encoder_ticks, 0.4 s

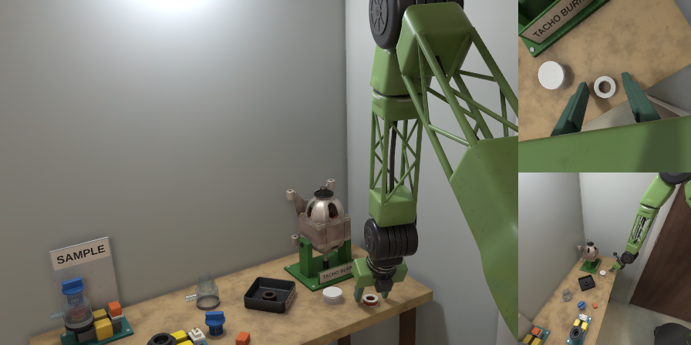R joints 20 49 126 0 -24 0, 775 -254 798, 46 -16 -87, -33 -94 0, 55. Torso joints 665. Camera -121 475 1513, 84 -43 -32, -47 -88 -7
2271,2606,3479,2045,1771,2048,55,665

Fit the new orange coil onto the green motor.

2271,2614,3475,2045,1766,2047,55,665
